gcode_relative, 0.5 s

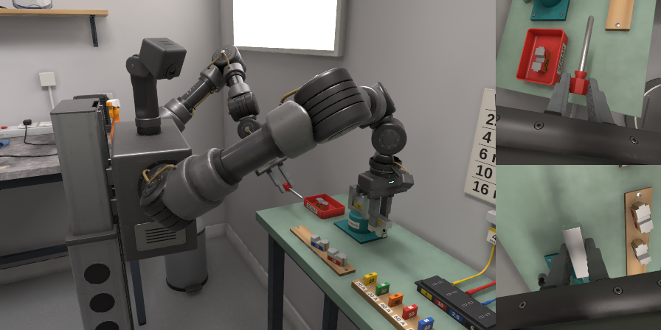R 543 -327 947, 0 0 -100, -100 -9 0, 20. L 439 -22 928, 37 -54 -76, -92 -8 -39, 22. Base. Camera 7 -975 1363, 29 90 -33, 95 -31 -1

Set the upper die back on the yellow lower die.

T1 G91 G1 X14.2 Y47.1 Z74.9 A0.1 B0.0 C-0.5 S0.0
T2 G91 G1 X84.8 Y-15.3 Z24.2 A0.0 B0.0 C0.0 S0.2
